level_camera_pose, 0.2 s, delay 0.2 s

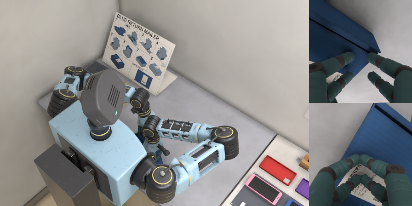R -7 1318 799, 2 100 0, -69 1 -72, 0, tips 19 -6 132, 19 5 131, -19 6 130, -19 -5 130. L -16 1315 915, 22 97 -14, 67 -4 74, 18, tips 17 17 130, 19 -17 129, -19 -20 130, -19 20 130. Base. Camera 1410, 0 77 64, 100 0 0
R498829450502600500431501428000t500500500i500500500m500500500r500500500 L496829479522597486567496574018t500500500i500500500m500500500r500500500 B500500500

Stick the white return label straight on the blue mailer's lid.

R498830449500600500430500428000t500511495i500488494m500489494r500512494 L496830479522596486567495574025t501504501i500497502m500501500
